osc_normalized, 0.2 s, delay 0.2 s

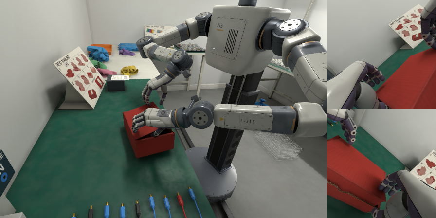R 456 -36 121, 7 -2 -100, 97 -21 7, 45, tips 15 18 124, 21 76 125, 4 79 126, -13 77 122, -27 79 110. L 572 119 114, 27 -38 -88, -67 58 -45, 47, tips 13 -15 124, 21 -76 126, 4 -77 125, -13 -77 122, -27 -79 109. Base. Camera 773 556 496, -45 -73 -52, -87 49 6

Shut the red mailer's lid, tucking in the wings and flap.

[0.000, 0.000, 0.000, 0.000, 0.000, 0.000, 0.08, 0.000, 0.000, 0.000, 0.000, 0.000, 0.000, 0.000, 0.000, 0.000, 0.000, 0.000, 0.000, 0.000, 0.000, 0.000, 0.001, -0.019, -0.017, 0.000, 0.000, 0.000, 0.08, 0.004, -0.009, 0.001, 0.000, 0.000, 0.000, 0.000, 0.000, 0.000, 0.000, 0.000, 0.000, 0.000, 0.000, 0.000, 0.000, 0.000, 0.000]
